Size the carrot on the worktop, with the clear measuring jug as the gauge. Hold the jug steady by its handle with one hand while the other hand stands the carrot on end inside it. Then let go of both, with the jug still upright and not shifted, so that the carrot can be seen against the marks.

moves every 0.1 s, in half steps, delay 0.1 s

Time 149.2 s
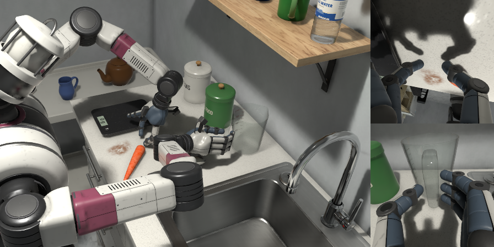C537 R542725524584517552552500415025t500477645i523520647m500520647r477520647e505682423 L474740538463593497542514410027t500524645i523399631m500479647r477399631e427648558

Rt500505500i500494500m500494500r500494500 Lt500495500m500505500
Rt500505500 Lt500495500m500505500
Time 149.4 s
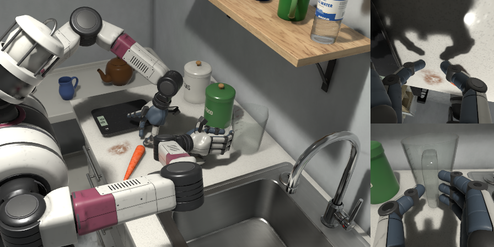C537 R542725524584517552552500415020t500480645i523517646m500517647r477517647e505682423 L474740538463593497542514410022t500521645i523399631m500482647r477399631e427648558

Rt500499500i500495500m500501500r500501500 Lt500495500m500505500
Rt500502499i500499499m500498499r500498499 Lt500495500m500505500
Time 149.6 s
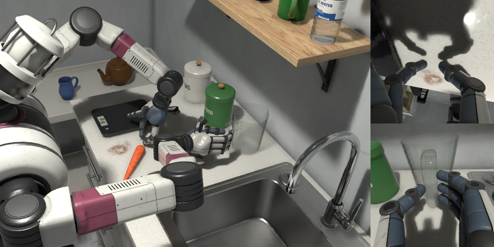C537 R542725524584517552552500415020t500479646i523515647m500517647r477517647e505682423 L474740538463593497542514410016t500519645i523399631m500485647r477399631e427648558

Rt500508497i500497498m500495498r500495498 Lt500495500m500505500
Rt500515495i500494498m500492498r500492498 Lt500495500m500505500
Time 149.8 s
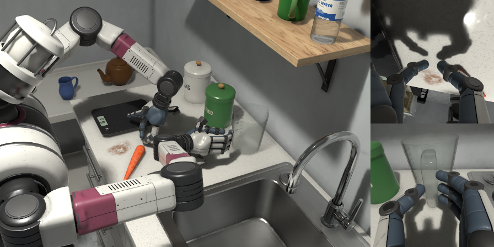C537 R542725524584517552552500415018t500480645i523515646m500516647r477516646e505682423 L474740538463593497542514410009t500515645i523399631m500489647r477399631e427648558

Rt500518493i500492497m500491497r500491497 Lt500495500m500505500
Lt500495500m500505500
